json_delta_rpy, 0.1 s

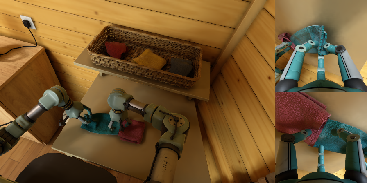R 499 -15 54, 0 -2 -100, -3 100 -2, 60, tips 0 -38 147, 33 19 146, -33 19 147. L 468 162 47, 12 -46 -88, -21 86 -47, 10, tips 0 9 147, 13 -7 148, -14 -8 149. Base. Camera 118 -174 874, 60 13 -79, 29 -95 7

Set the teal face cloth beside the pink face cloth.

{"left": {"grip": 0.00}}
